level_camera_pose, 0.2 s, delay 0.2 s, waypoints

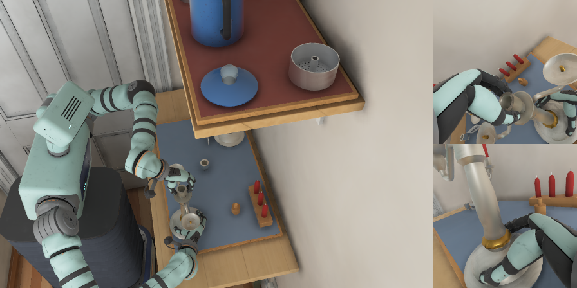R -134 1237 650, -44 49 75, 83 -9 55, 81, tips 14 -8 103, 20 89 104, 5 90 105. L -135 1035 653, 0 100 1, -95 0 -31, 30, tips 12 -18 105, 20 -60 106, 5 -61 106. Base. Camera 1273, -2 78 63, 100 3 0
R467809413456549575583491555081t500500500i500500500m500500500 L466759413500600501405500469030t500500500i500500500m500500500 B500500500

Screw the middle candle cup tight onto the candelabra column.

R466811412455550574583493555070t496503500i500499501m495486501 L466758413500600500412500453012t501489498i499507498m500505498 B500499500
